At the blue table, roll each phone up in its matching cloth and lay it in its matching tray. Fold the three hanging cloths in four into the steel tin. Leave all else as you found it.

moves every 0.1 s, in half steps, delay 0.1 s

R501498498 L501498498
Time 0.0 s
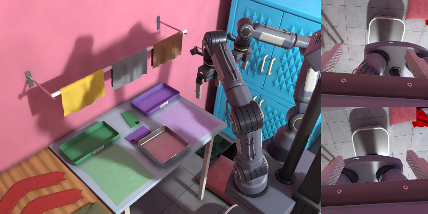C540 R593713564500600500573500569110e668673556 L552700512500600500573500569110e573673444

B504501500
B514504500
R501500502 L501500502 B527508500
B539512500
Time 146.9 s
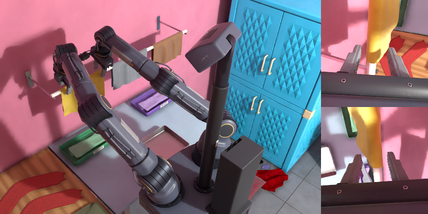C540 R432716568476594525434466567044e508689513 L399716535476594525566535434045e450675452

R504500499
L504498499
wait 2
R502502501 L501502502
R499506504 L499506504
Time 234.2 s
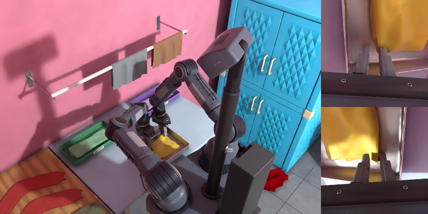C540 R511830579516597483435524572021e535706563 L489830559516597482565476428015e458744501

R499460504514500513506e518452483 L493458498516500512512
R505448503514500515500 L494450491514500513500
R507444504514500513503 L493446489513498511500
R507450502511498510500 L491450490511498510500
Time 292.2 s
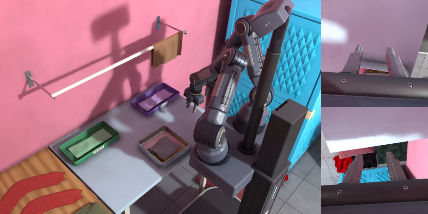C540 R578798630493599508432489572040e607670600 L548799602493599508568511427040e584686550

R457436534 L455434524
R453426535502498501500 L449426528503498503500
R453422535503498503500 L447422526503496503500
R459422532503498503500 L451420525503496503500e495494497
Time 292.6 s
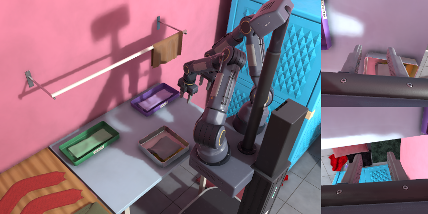C540 R568783638491599510431487571043e611667596 L537783608491599510569513429043e581683548

R460420529505498503500 L454418522503498505500
R464420526505500503500 L460422519503500505500
R465416524505500505503 L461418517505500505500e497496497
R468416521505498505500 L464416514505498505503e499498496
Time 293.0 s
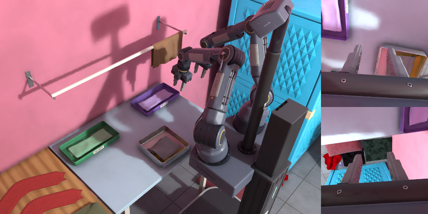C540 R560766645488598513431483570043e615665593 L528766613488598513570518430043e580681547

R474414517505500505500 L470414510505500505500e492490492
R477412514505500505500 L470412506505500505500e494492493
R480406510506500507500 L472406503506500507500e502494493
R481398507508500508500 L476398502508500508500e498488486
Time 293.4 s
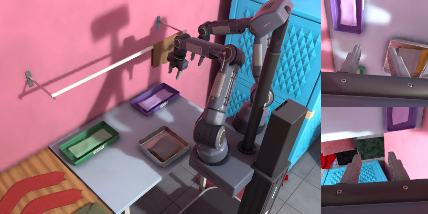C540 R555746649484597516431477569046e620663590 L521746615484597516569523431046e580679545

R485394504510500508500 L479394499508500508500e495484481
R484394502510500508500 L479394497508500508500e499492490
R485402504508500508500 L479404499508500508500e497496497
R484416508506500507500 L480416503508500506500
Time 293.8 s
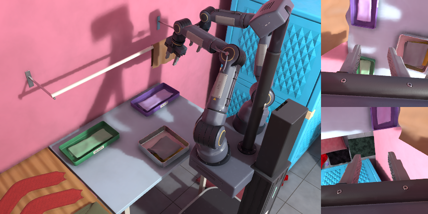C540 R551724650478595523433468567046e624661587 L517724615478595523567531433046e579677542

R479432516503500505500 L476432512505500505500
R473448524502500501500 L471448522
R460458537 L461458539
R451464548 L451464550
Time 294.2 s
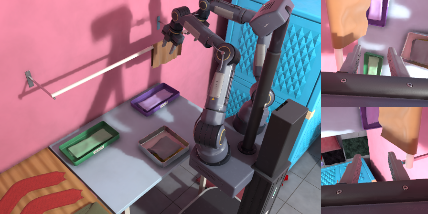C540 R545712656477594525433466566046e617663589 L510712621476594525567534434046e570678546

R447470551 L448470553
R453476548 L451478548
R466490534 L466490534
R478504520 L478504520
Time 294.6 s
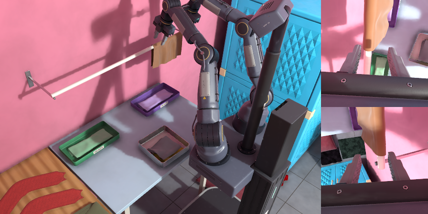C540 R535708667477594525433466566046e603670597 L500708632476594524567534434046e550686556

R490518509e481512505 L490520509
R493530506e488506501 L493532506
R493534504 L495534505
R493532506 L493530504
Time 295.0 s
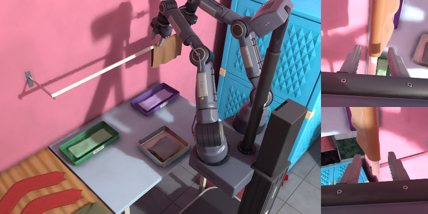C540 R533713669477594525433466566046e600671598 L498713634476594525567534434046e551688558

R495524503 L494522502
R496516501 L496516501
R498508499 L500510500
R499504498 L499504498
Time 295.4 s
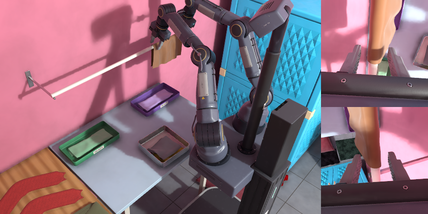C540 R532718670476594525433466566046e600672599 L497718635476594525567534434046e552688558

hold
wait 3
L501500498
R503498495
hold
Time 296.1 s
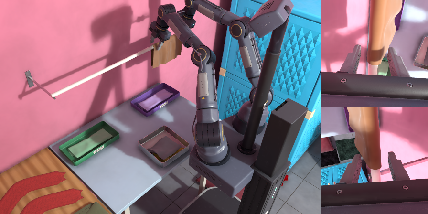C540 R532718670476594525433466566046e600672598 L497718635476594525566534434046e552689558

L501498496
hold
hold
R497502497500500500497 L499502498500500500497
R495504497 L498506499
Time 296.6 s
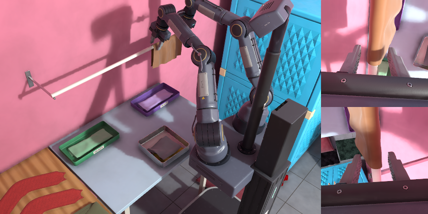C540 R532718670477594525433466566046e600672598 L497718635476594525566534434046e552689558

R495506497 L498506499
R497506497 L499506498
R499502496500500500497 L501502498500500500497
L501500498
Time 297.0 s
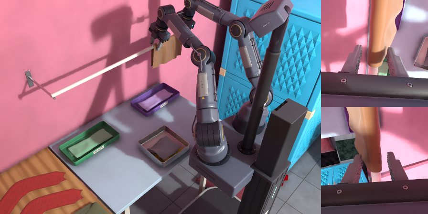C540 R531720670477594525433466566040e599672599 L496720636476594525566534434040e552689559

R501498498500500500497 L499500496500500500497
hold
R499498498500500500497 L501498496500500500497
hold
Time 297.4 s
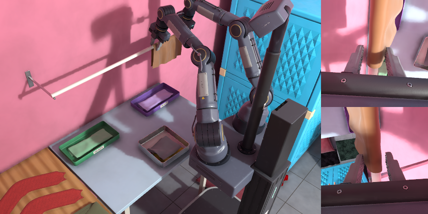C540 R531720670477594525433466566034e599672599 L496720636476594524566534433034e552689559

R501498496500500500497 L501498496502500499497
hold
R501498498502500501497 L501498498500500500497
hold
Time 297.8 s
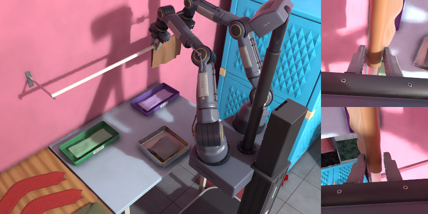C540 R531720670477594525433466566028e599672599 L497720635476594525567534434028e552689559

R501498498500500500497 L499500496500500500497
hold
R499498496500500500497 L501498496500500500497
hold
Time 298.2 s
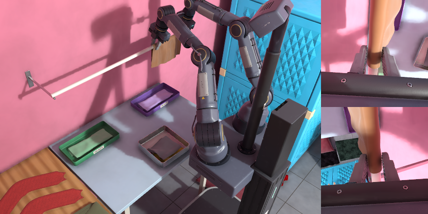C540 R531720670476594525433466566023e599672599 L496720635476594525566534434022e552689559

R499498496500500500497 L501498498500500500497
hold
L501500498500500500497
R499498498
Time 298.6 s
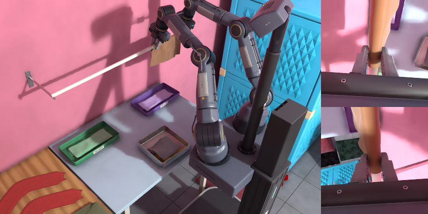C540 R531720670477594525433466566022e599672599 L496720635476594524567534434021e552689559

hold
hold
hold
hold
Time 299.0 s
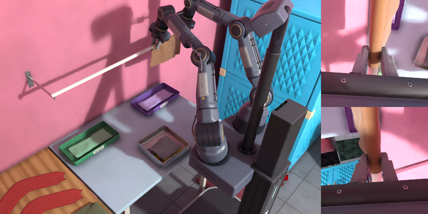C540 R531720670477594525433466566022e599672599 L496720635476594524567534434021e552689559

hold
hold
hold
hold
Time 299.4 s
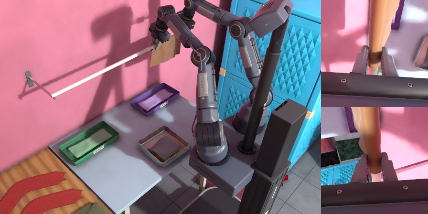C540 R531720670477594525433466566022e599672599 L496720635476594524567534434021e552689559

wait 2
R501498498 L501498498
R501496496 L501496496
R501494496 L501494496
R503494495 L501492496
R503492495 L501492496
R503494495500500500497 L503490495
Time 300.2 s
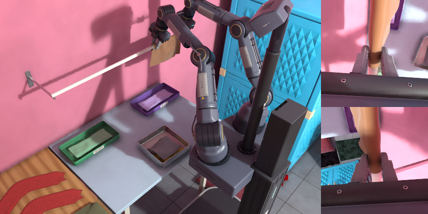C540 R531719670476594525433466566021e600672599 L496719635477594524567534433020e551689559

R503494495
R503492495 L503490495
R503492495
L501492496
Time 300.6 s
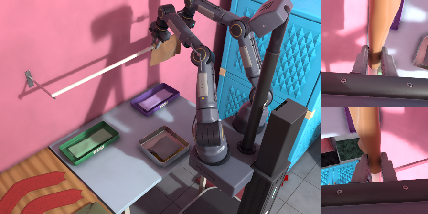C540 R531718670476594524433466566021e600672599 L497718635477594524567534434020e552689559

L501492496
R503494495
hold
hold
hold
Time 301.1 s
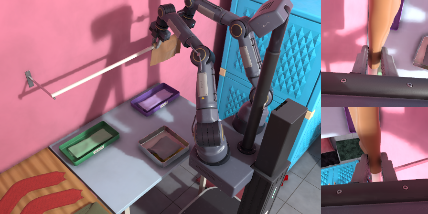C540 R531718669476594525433466566021e600672598 L497718635477594524567534433020e551689559

R503494495500500500490 L501496496502500501490
R503494495500500500490 L500494494502500501490
R503494495502500499490 L500494494500500500490
hold
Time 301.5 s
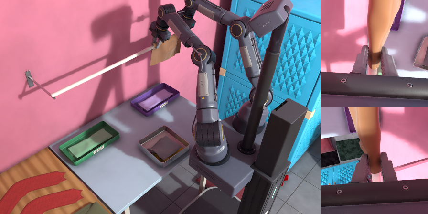C540 R532718669476594525433466566020e600672598 L497718635477594525567534434021e552688558

R502494493 L501494496
R502492493500500500500 L503494495501500502500
L502492493
R502490493 L502490493
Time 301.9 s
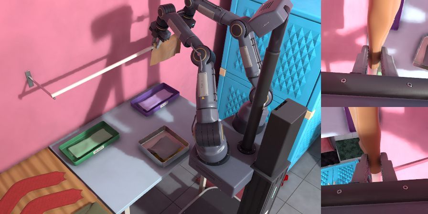C540 R532718669477594525433466566020e600672598 L497718635476594524567534434020e552688558

R504488493
L502488493
R504486493
L504486493
R504484491 L504484493
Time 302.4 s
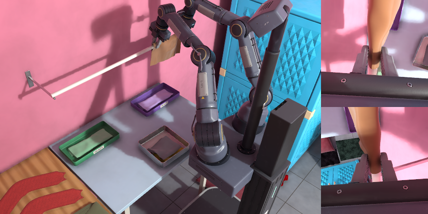C540 R532718669477594524433466566020e600672598 L497718635477594524567534434020e552688558

R504482491
L504484491
R504486493 L502488493
R498502499500500500494 L498506499499500498494
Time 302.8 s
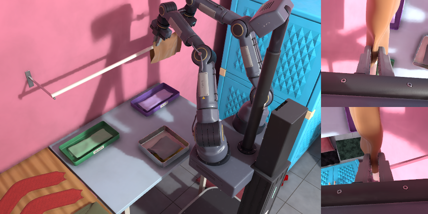C540 R533715668476594525433465566012e601671598 L498714634476594525566535434012e552687558

R496502501500500500494 L498506499499500498494
R501496496500500500494 L501500496500500500494
R503494495500500500495 L503496495
R501496498500500500495
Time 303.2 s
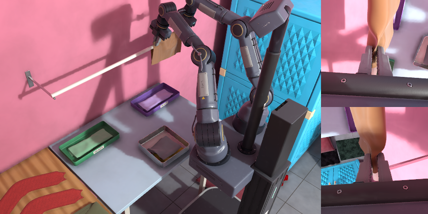C540 R532715668476594525433466566010e600671598 L497714634475593526566536434004e552687558

R501496496500500500495 L502504493
R501494496 L503502495498500499500
L503500495
R501496496
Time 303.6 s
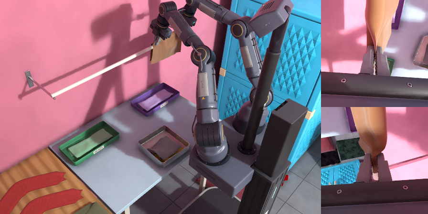C540 R532714668476594524433466566010e600671598 L498714634476594525566535434003e551688558

R501494496 L501498496
hold
R501496498 L501496496
R501496496 L503496495
